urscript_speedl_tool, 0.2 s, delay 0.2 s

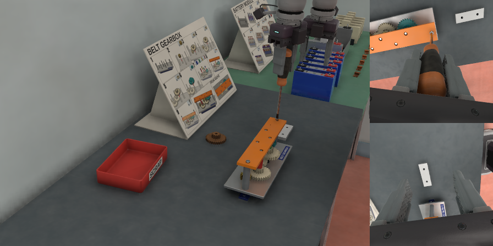R 402 461 1290, -1 100 1, 89 1 -45, 62. L 270 427 1118, 0 100 0, 76 0 65, 32. Base. Camera 1541, 1 47 88, 100 -2 0

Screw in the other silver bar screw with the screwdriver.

speedl(in_tool([0.000, 0.000, 0.000, 0.00, 0.00, 0.00]), a=5) # right
rq_move(87) # right
speedl(in_tool([0.000, 0.000, -0.003, 0.01, 0.01, -2.14]), a=5) # left
rq_move(196) # left
set_base([0.000, 0.000, 0.00])
